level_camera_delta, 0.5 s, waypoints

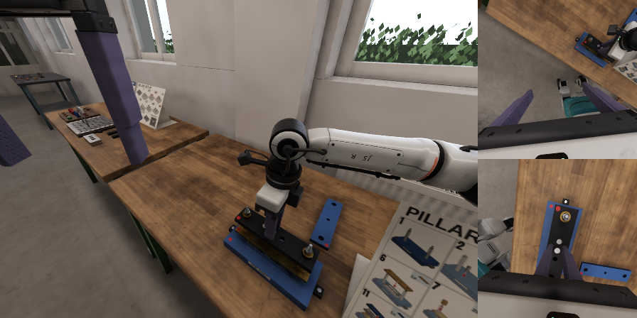R 87 397 273, 0 100 0, 57 0 82, 23. L -183 98 165, 0 100 0, 100 0 2, 128. Base. Camera 527, 0 55 84, 100 0 0

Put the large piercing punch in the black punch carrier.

R524470509500499500499 L499500500 B499500500
